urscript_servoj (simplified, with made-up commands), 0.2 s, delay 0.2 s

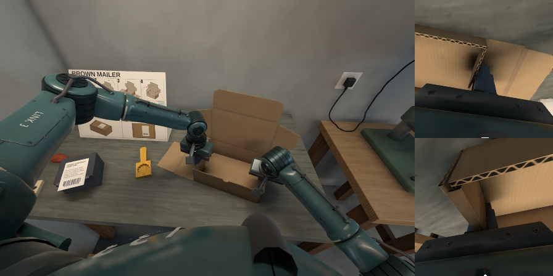R joints 31 16 -50 92 18 -89 55, 490 -90 25, 34 -3 -94, 12 99 1, 9. L joints 83 30 -116 85 86 -60 48, 481 162 33, 0 0 -100, 15 99 0, 0. Torso joints 379. Base. Head 15 46. Camera 107 21 588, 67 18 -72, 26 -96 0
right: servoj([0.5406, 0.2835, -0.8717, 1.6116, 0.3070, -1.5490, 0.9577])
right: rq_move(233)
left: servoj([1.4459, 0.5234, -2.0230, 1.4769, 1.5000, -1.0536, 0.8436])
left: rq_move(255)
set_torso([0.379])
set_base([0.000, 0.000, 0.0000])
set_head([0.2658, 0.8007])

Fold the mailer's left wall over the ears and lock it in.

right: servoj([0.5371, 0.2825, -0.8719, 1.6047, 0.3045, -1.5419, 0.9623])
right: rq_move(238)
left: servoj([1.4402, 0.6426, -2.0266, 1.3746, 1.5656, -1.0296, 0.5475])
set_base([0.000, 0.000, -0.0002])
